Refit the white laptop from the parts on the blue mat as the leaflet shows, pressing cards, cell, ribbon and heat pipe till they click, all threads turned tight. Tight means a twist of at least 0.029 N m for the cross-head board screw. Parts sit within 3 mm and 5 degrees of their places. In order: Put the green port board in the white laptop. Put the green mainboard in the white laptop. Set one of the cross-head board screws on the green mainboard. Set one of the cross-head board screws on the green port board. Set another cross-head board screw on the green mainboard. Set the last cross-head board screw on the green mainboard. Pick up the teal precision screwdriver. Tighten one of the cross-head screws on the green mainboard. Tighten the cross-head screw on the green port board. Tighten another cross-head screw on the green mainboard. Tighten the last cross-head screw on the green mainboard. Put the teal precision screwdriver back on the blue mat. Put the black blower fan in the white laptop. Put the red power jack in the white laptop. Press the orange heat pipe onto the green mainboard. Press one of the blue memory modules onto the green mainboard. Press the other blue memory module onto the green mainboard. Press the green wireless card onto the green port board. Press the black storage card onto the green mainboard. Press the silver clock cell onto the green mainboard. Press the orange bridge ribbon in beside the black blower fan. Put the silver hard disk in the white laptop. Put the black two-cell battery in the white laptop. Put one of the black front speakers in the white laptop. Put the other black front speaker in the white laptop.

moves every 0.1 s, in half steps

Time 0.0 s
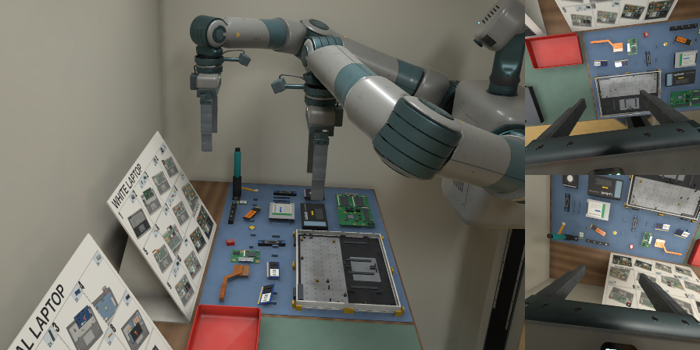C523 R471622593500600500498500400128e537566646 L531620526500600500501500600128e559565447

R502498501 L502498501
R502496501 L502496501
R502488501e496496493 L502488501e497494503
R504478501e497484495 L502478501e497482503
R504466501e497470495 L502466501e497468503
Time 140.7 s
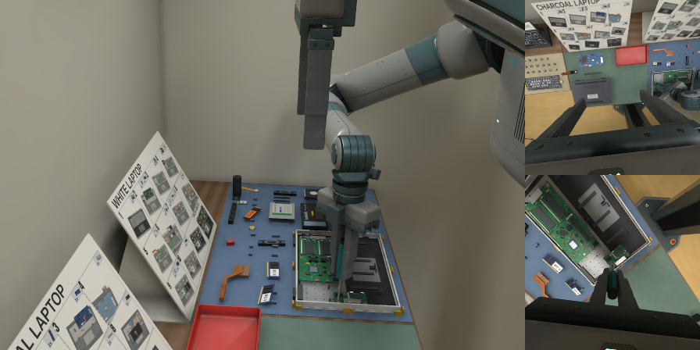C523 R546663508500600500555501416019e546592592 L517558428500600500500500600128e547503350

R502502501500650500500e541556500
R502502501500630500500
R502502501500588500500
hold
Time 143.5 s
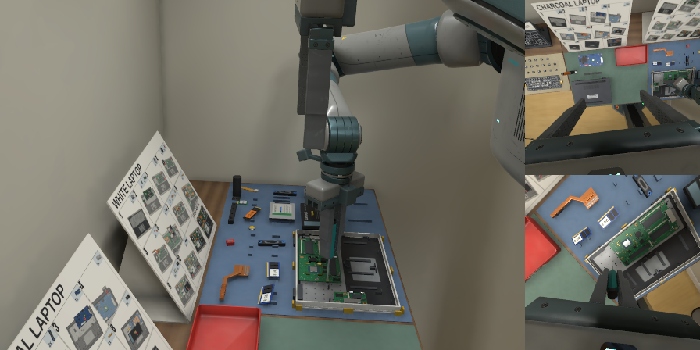C523 R541658520500600500570500571019e541569601 L517558428500600500500500600128e547503350

R492500522500376500500
R492502522500376500500
R492502522500376500500
R492502522500376500500
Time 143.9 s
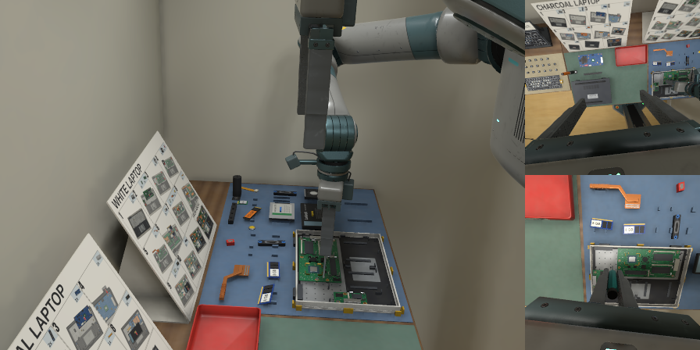C523 R539658523500600500509500600019e540562603 L517558428500600500500500600128e547503350

R492502522500376500500e488450498
R491502521500378500500
R492502519500380500500
R493502518501392498500
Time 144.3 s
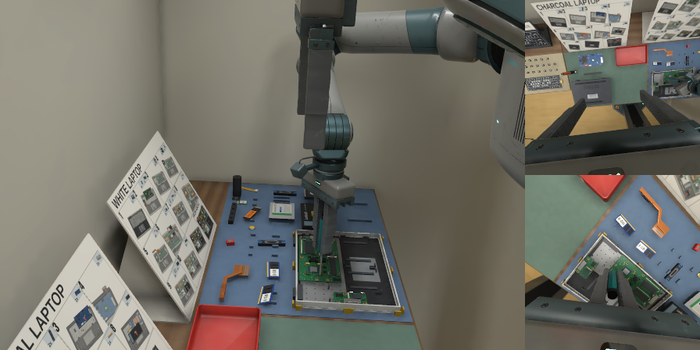C523 R538659526500600500451500587019e539555603 L517558428500600500500500600128e547503350

R495502516501408498500
R497502513500432500500
R499502507500454500500
R502502504
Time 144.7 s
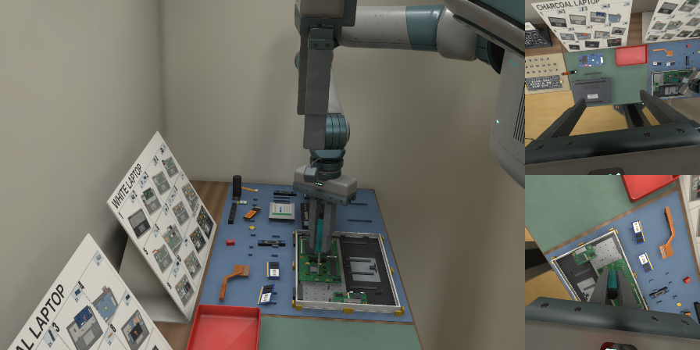C523 R537659528500600500419500559019e538550602 L517558428500600500500500600128e547503350

hold
R502500501502496501500
hold
hold
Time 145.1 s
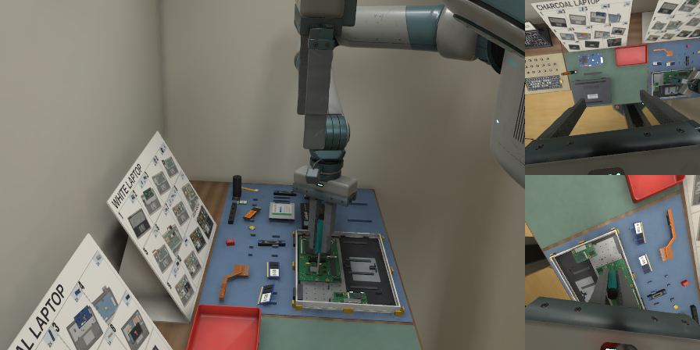C523 R537660529500600501416499554019e537550602 L517558428500600500500500600128e547503350

hold
R503504500500506500500
R500510500498510499500
R500516500498504499500
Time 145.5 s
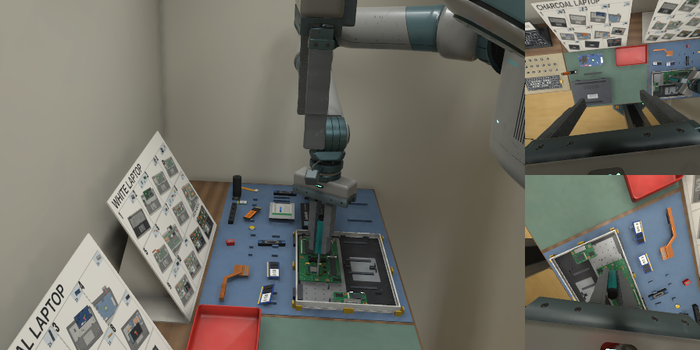C523 R537661529500600500418500557019e537551602 L517558428500600500500500600128e547503350

R500518500
R502514501499514502500
R503508500499538502500
R502506501499558502500
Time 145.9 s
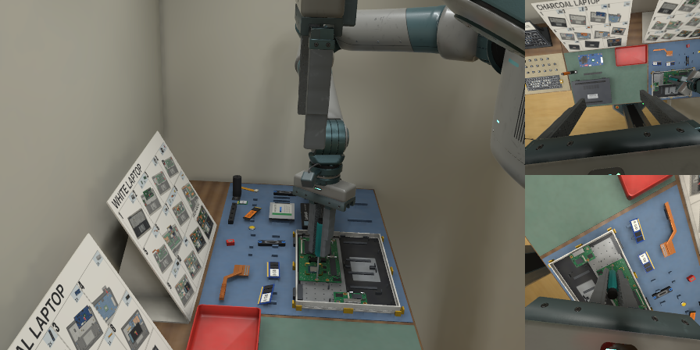C523 R537662529500600500422500562019e538553602 L518558428500600500500500600128e547503350

R502506501500572500500
R500506500500598500500
R502506501500626500500
R502506501500648500500
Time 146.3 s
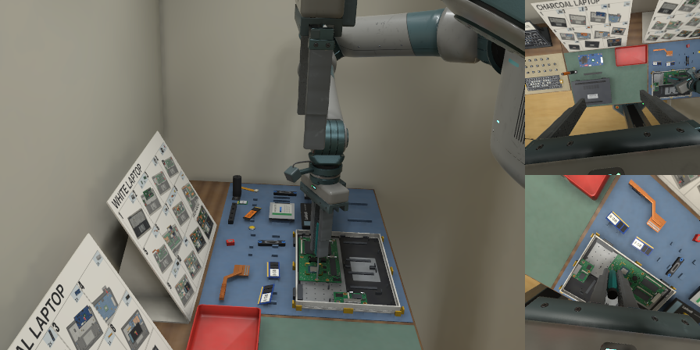C523 R537662529500600500460500592019e541558604 L517558428500600500500500600128e547503350

R502506501499650502500e527548517
R502506501499612502500
hold
R502504501500526500500
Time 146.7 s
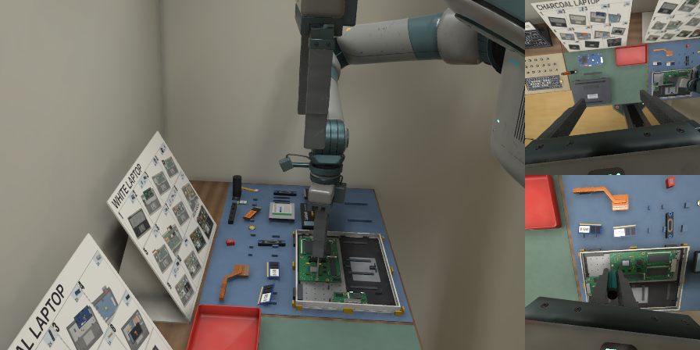C523 R537663529500600500527500596019e544563607 L518558428500600500500500600128e547503350

hold
hold
hold
R503504500500550500500
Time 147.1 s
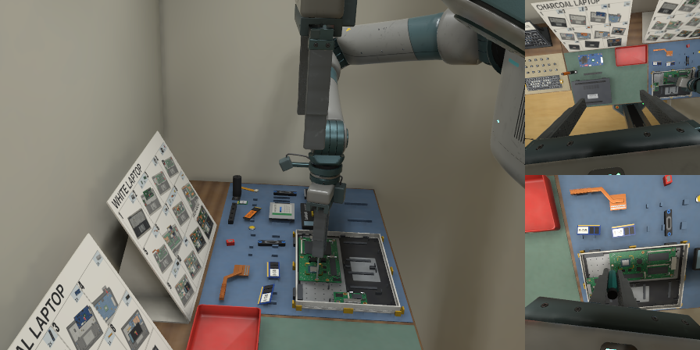C523 R537663529500600500529500596019e544564607 L517558428500600500500500600128e547503350

R503504500500600500500
R503504500500640500500
R503504500500656500500
R503504500499662502500e528546510
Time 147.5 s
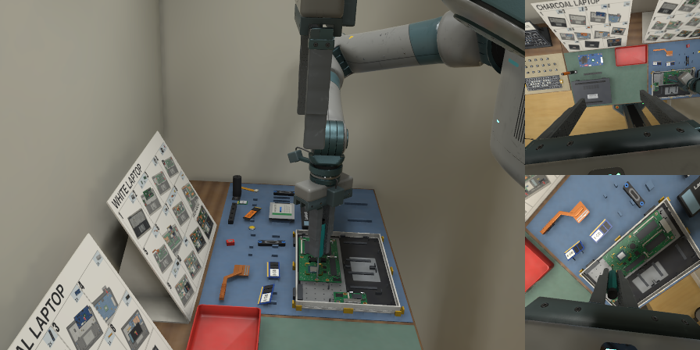C523 R537663529500600500579500561019e548569608 L517558428500600500500500600128e547503350

R503504500499664502500
R503504500499662502500
R503504500498662499500
R502504501498662499500e527544504
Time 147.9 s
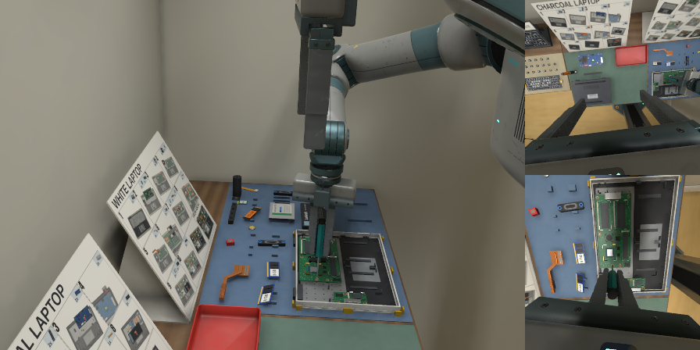C523 R537663529500600500594501466019e552577610 L518558428500600500500500600128e547503350

R502504501498664499500
R503504500500664500500
R503504500500664500500
R501504498499664502500e527544499
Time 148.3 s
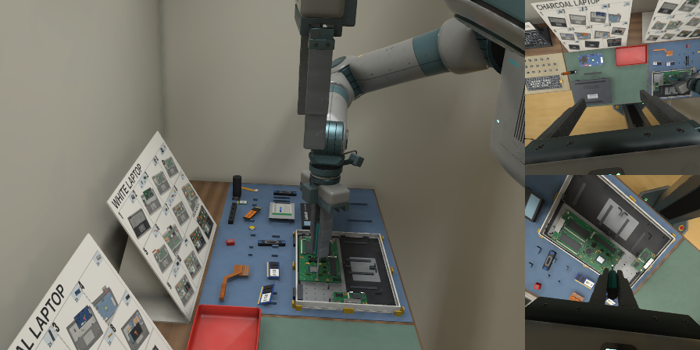C523 R537663529500600500532500405019e556584610 L518558428500600500500500600128e547503350

R502504501499664502500
R502504501499664502500
R502504501499658502500
R502498501500638500500e523536493
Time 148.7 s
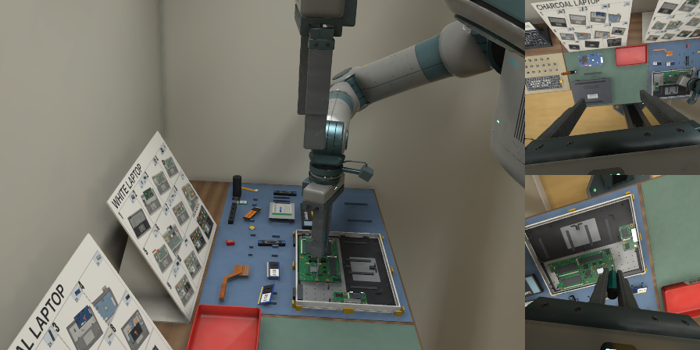C523 R537663529500600500447500415019e561591610 L517558428500600500500500600128e547503350

R502492501500602500500
R502490501500520500500
R502492501500438500500
R501494498500378500500
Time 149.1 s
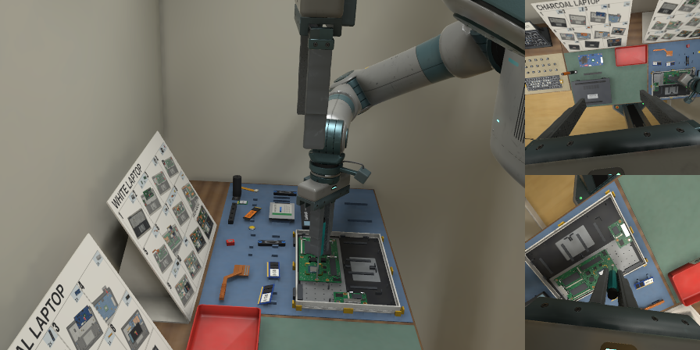C523 R537662529500600500440500420019e562592610 L517558428500600500500500600128e547503350

R501496498500352500500e471456505
R501498498500344500500
R503498500500342500500
R503498500500342500500
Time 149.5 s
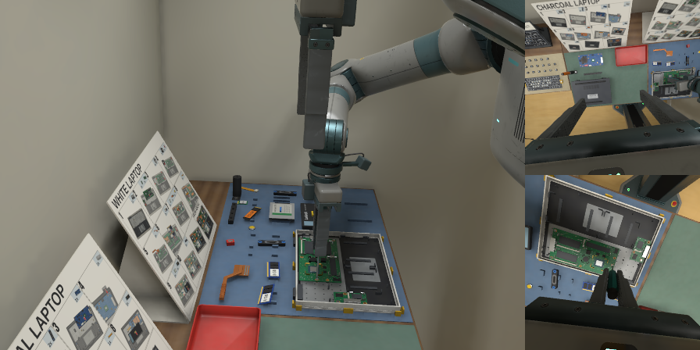C523 R537662529500600500521500402019e558586610 L517558428500600500500500600128e547503350

R502498501500342500500e472456500
R502498501500340500500
R502498501500340500500
R503498500500340500500
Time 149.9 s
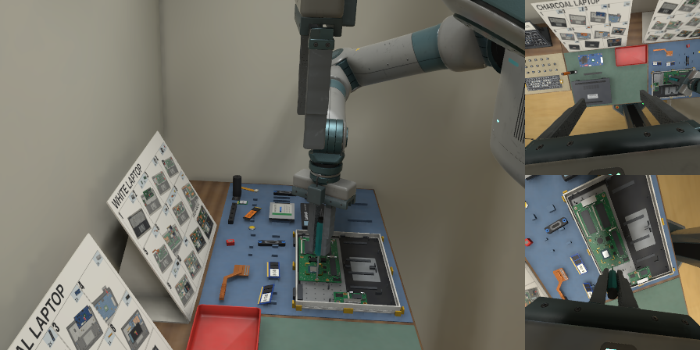C523 R537662529500600500584500445019e554579610 L517558428500600500500500600128e547503350

R503498500500340500500e469454493
R503498500500340500500
R503496500500340500500
R503496500500340500500
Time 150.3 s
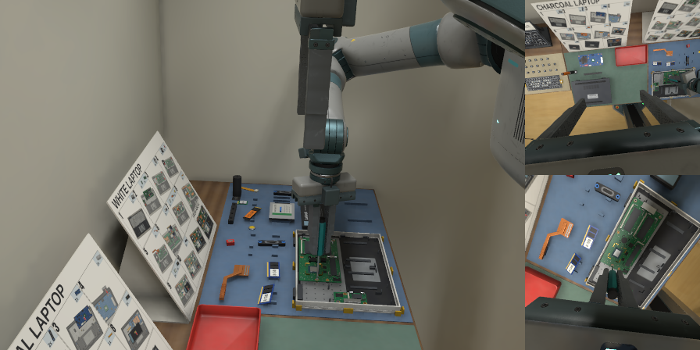C523 R537662529500600500595500530019e550572610 L517558428500600500500500600128e547503350

R503498500500340500500
R502498501500340500500e470450486
R500498500500340500500
R500498500500340500500
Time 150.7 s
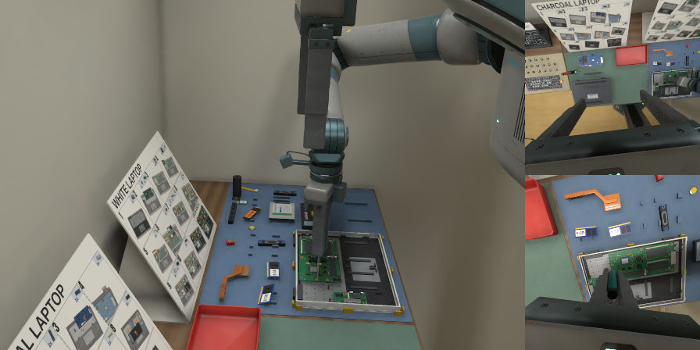C523 R537662529500600500526500596019e545565608 L517558428500600500500500600128e547503350

R503498500500340500500
R503498500500340500500
R503498500500344500500
R502504501500364500500
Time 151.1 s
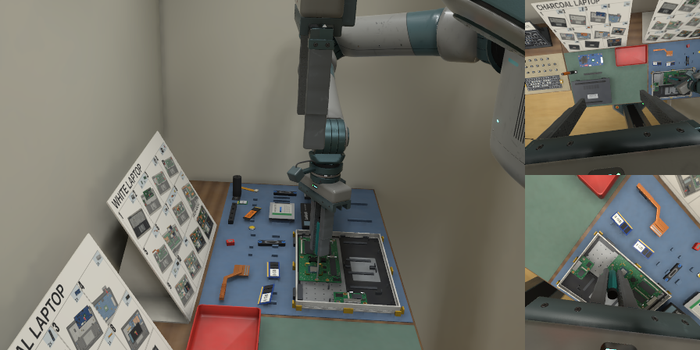C523 R537662529500600500443500582019e541558605 L517558428500600500500500600128e547503350

R502510501500396500500e478470480
R502510501500454500500
R502506501500508500500
R502504501500548500500
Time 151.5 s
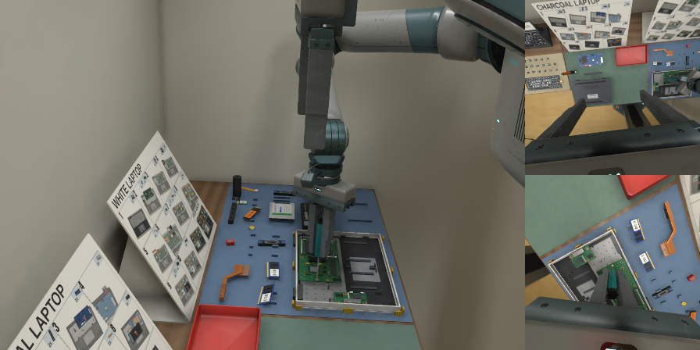C523 R537663529500600500424500565019e539554603 L518558428500600500500500600128e547503350

R502504501500570500500
R502504501500600500500
R503504500500628500500
R503504500500650500500
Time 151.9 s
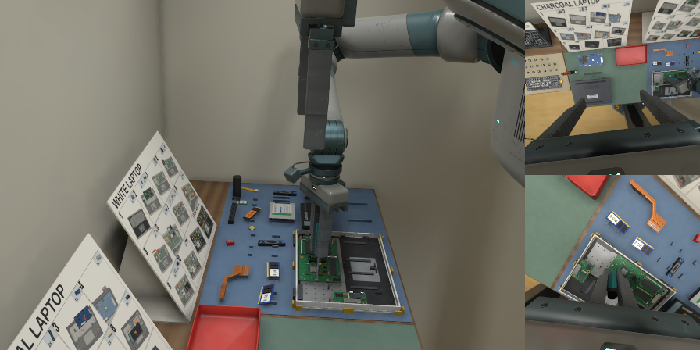C523 R537663529500600500469500595019e541559605 L517558428500600500500500600128e547503350

R503504500500660500500
R503504500499662502500
R503504500499664502500e530550514
R503504500499664502500
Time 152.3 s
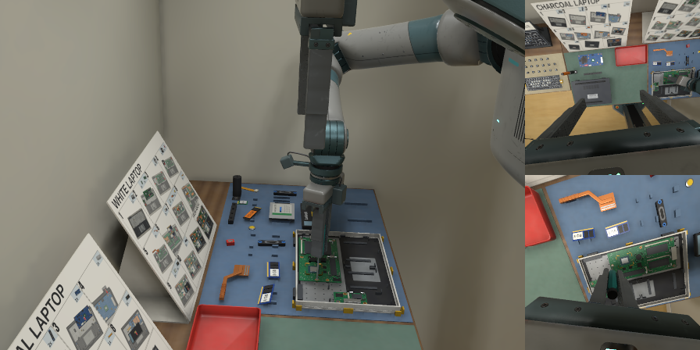C523 R537663529500600500554500584019e546567608 L518558428500600500500500600128e547503350

R503504500500666500500
R502504501500666500500
R502504501500666500500e528546507
R502504501499664502500
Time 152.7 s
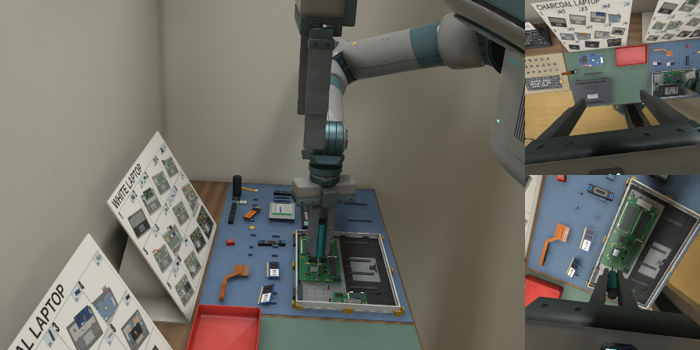C523 R537663529500600500599500510019e550574609 L517558428500600500500500600128e547503350

R503504500499664502500
R503504500499664502500
R503504500500666500500e526544503
R502504501500666500500
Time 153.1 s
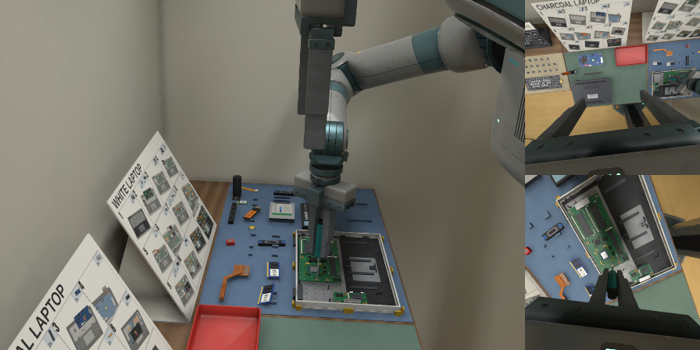C523 R537663529500600500570500429019e555581610 L518558428500600500500500600128e547503350

R502504501500666500500
R502504501499666502500
R502504501499666502500e532546498
R502504501499664502500
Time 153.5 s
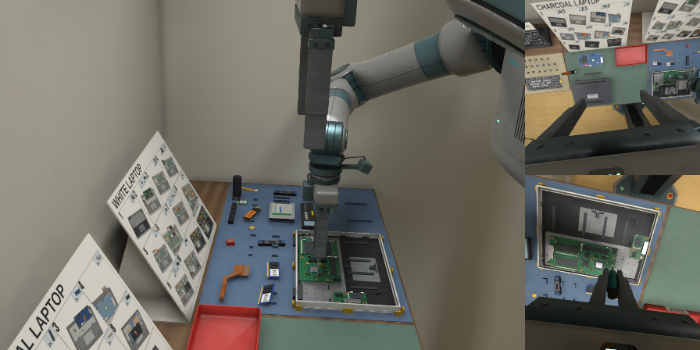C523 R537663529500600500499500400019e559588610 L518558428500600500500500600128e547503350

R502504501499656502500
R502504501500616500500
hold
hold
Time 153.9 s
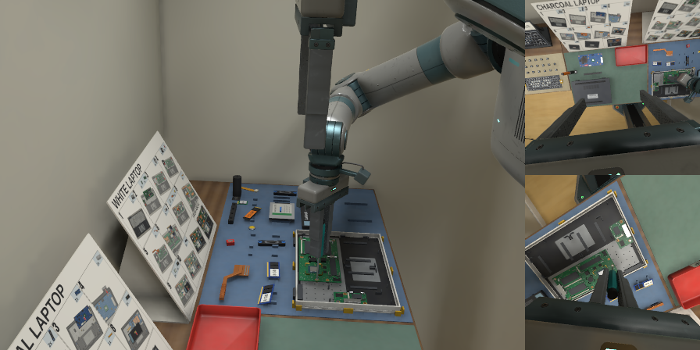C523 R537663529500600500436500423019e563594609 L518558428500600500500500600128e547503350

hold
hold
hold
R503498500502528501500
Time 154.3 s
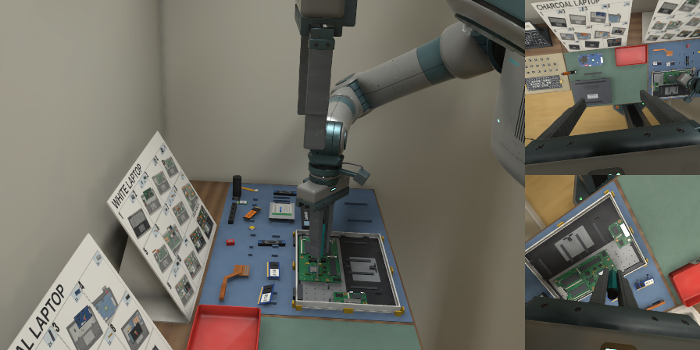C523 R537663529501600500433500426019e563594609 L518558428500600500500500600128e547503350

R503492500502540501500
R503490500500498503500e496494502
R503492500499432502500e484472507
R503494503500378500500e474458510
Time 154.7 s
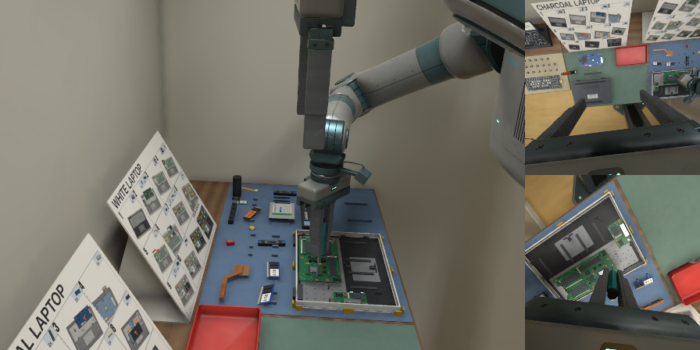C523 R537662528499600500440500420019e563594609 L517558428500600500500500600128e547503350

R504498501501352498500
R502498501501344498500
R502498501500340500500
R502498501500340500500e473454504
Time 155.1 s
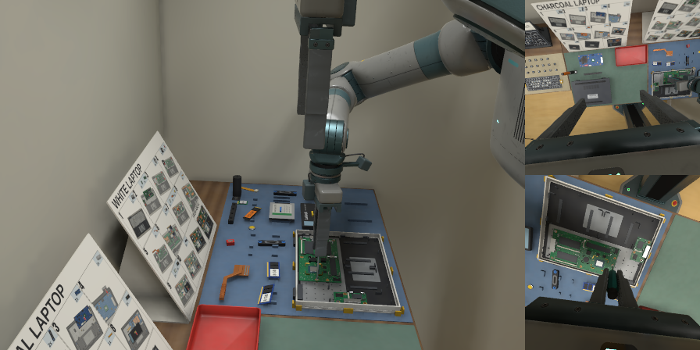C523 R537662529500600500510500400019e559587610 L517558428500600500500500600128e547503350

R502498501500340500500
R503498500500340500500
R503498500501340498500
R501498498500340500500e470454496
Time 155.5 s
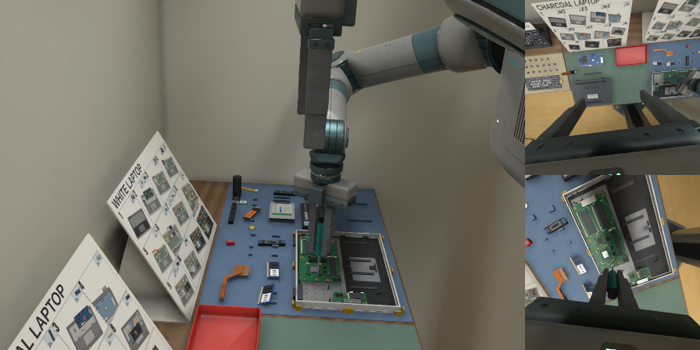C523 R537662529500600500589500455019e555580610 L517558428500600500500500600128e547503350

R500498500500340500500
R500496500500340500500
R502496501500340500500
R503498500500340500500
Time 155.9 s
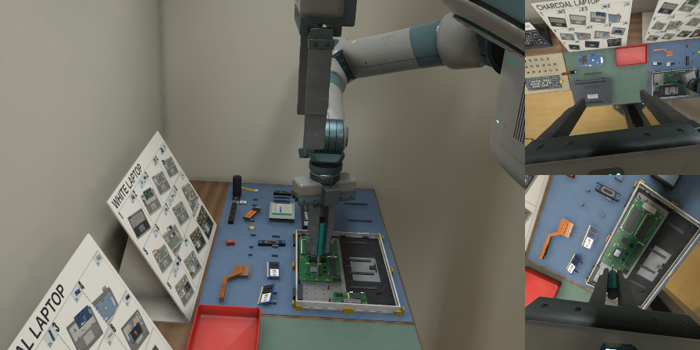C523 R537662529500600500591500540019e550573610 L517558428500600500500500600128e547503350

R503498500500340500500e472454490
R503498500500340500500
R501498498500340500500
R503498500500340500500
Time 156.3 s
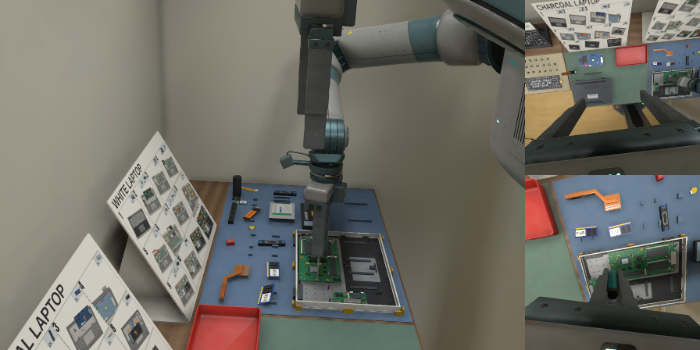C523 R537662529500600500537500593019e546566608 L517558428500600500500500600128e547503350

R503498500500340500500
R502498501500340500500e469448481
R502498501500344500500
R502504501500364500500
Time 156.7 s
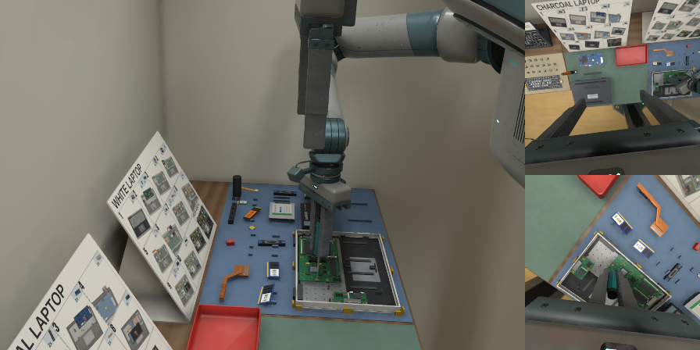C523 R537662529500600500443500582019e542559605 L517558428500600500500500600128e547503350

R503510500500396500500
R503510500500454500500
R503506500500508500500
R503506500500548500500
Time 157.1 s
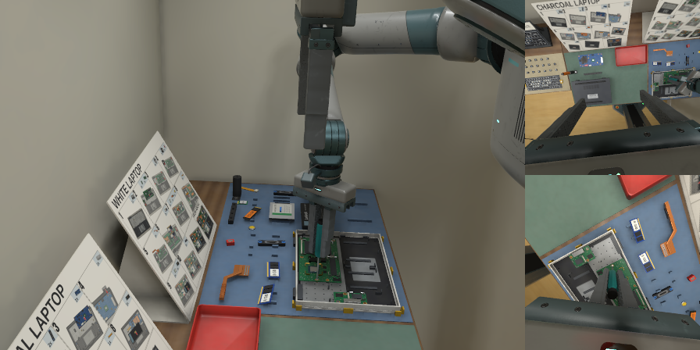C523 R537663529500600500424500565019e540556604 L518558428500600500500500600128e547503350

R502506501500570500500
R502506501500600500500
R502506501500628500500
R502506501500650500500
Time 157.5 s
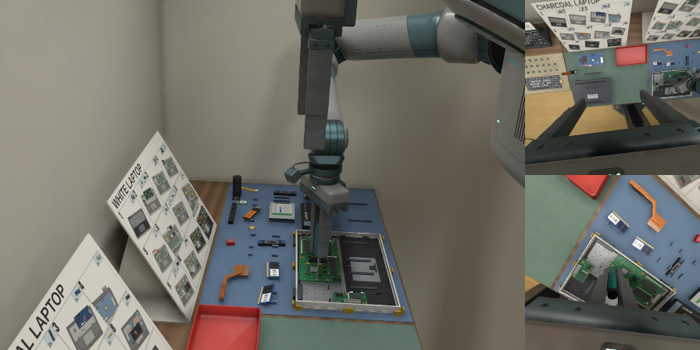C523 R537663528500600500460500592019e542560605 L518558428500600500500500600128e547503350

R502506501499660502500
R502506501499664502500e530548517
R503504500499664502500
R503506500500664500500
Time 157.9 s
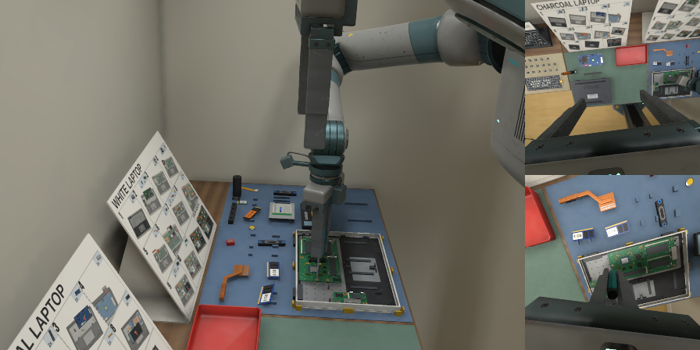C523 R537663529500600500554500584019e547568608 L518558428500600500500500600128e547503350

R503506500500664500500
R502506501500664500500
R504506501499666502500
R504506501499666502500e529546505
